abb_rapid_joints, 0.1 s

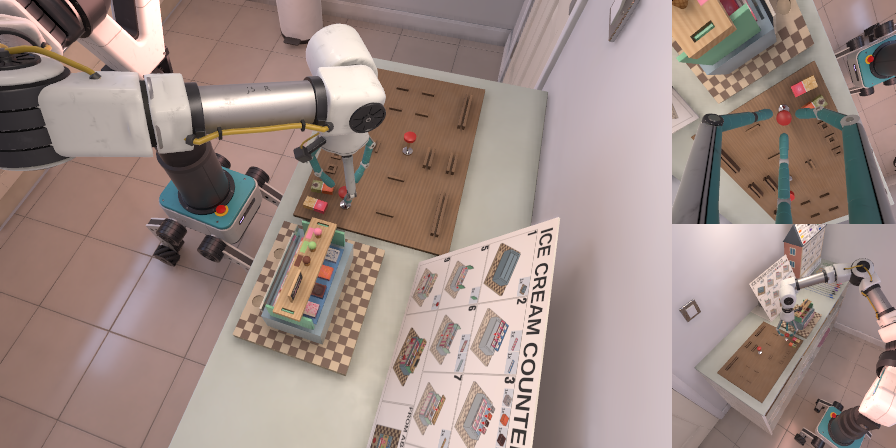R joints 120 33 -123 85 -67 75 98, 589 -132 940, 0 1 -100, -57 82 0, 40, tips 0 -26 199, 23 13 199, -23 13 199. Torso joints 296. Base. Camera 776 -541 1615, -22 43 -88, 92 40 -4
MoveAbsJ [120.3,33.4,-123.0,85.4,-66.7,74.6,98.2], vmax, fine, tool0;
g_MoveTo 40.2;
Set_thumb [0.0,-26.4,199.2];
Set_index [23.1,13.5,199.3];
Set_middle [-22.9,13.2,199.3];
Set_torso [295.9];
Set_base [0.0,0.0,0.0];

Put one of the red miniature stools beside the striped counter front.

MoveAbsJ [119.5,33.3,-123.2,85.4,-67.3,73.8,98.3], vmax, fine, tool0;
g_MoveTo 40.1;
Set_index [22.5,12.9,199.2];
Set_middle [-23.0,13.2,199.3];
Set_base [-0.1,0.0,0.0];
